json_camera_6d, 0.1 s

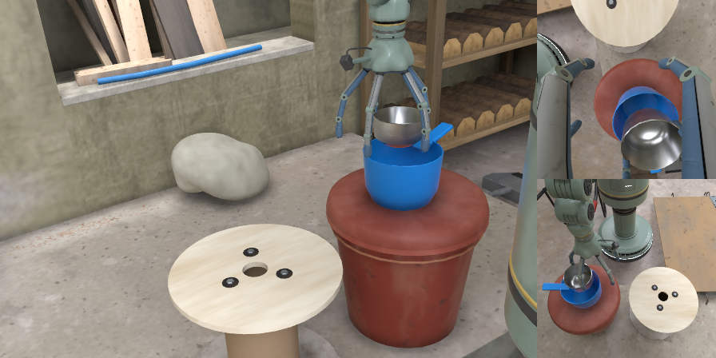R 236 -90 1143, 7 89 45, 52 -41 75, 174, tips 0 -93 191, 88 -29 191, 55 75 191, -55 76 191, -87 -28 191. Camera 969, -7 -89 -45
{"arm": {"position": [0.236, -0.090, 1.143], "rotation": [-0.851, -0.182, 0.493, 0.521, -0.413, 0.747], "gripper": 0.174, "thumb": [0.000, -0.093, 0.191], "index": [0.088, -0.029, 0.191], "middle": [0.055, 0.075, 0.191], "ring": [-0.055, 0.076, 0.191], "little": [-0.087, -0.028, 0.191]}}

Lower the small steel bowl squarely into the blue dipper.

{"arm": {"position": [0.236, -0.085, 1.146], "rotation": [-0.851, -0.182, 0.493, 0.521, -0.415, 0.746], "gripper": 0.159, "thumb": [0.000, -0.093, 0.191], "index": [0.088, -0.028, 0.191], "middle": [0.045, 0.061, 0.195], "ring": [-0.046, 0.062, 0.195], "little": [-0.088, -0.029, 0.191]}}
